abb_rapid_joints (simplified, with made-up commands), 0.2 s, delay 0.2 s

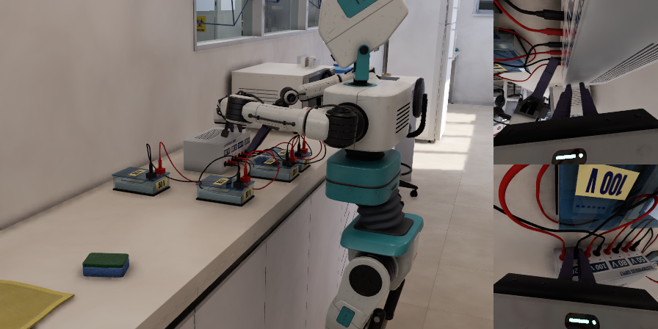R joints 110 62 -120 103 -87 42 -141, 569 -269 966, 47 30 -83, -7 95 31, 10. L joints 94 0 -102 59 125 -24 151, 612 -228 1056, 30 -81 -50, 94 35 1, 20. Torso joints 381. Base. Camera -442 1766 1538, 43 -86 -27, -89 -45 1
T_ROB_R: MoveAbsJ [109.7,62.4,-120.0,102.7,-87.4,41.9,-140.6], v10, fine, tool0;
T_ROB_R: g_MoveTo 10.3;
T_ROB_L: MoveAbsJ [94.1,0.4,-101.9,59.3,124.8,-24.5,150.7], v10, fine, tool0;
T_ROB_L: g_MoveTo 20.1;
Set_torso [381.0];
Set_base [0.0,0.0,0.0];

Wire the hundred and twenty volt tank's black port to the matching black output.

T_ROB_R: MoveAbsJ [109.4,62.6,-120.0,102.7,-87.8,41.0,-140.5], v10, fine, tool0;
T_ROB_R: g_MoveTo 25.3;
T_ROB_L: MoveAbsJ [94.9,1.3,-101.2,60.2,124.9,-25.7,150.5], v60, fine, tool0;
Set_base [0.1,0.0,0.0];
